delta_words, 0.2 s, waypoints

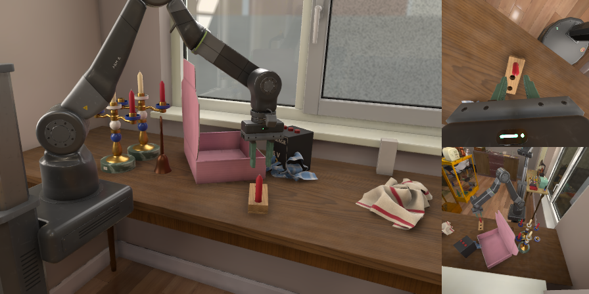R 119 365 983, 0 100 0, -98 0 -22, 35. Base. Camera 1373, 0 31 95, 100 -2 0

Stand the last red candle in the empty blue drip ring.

R left 1 down 14 tipaway 0 B500500500
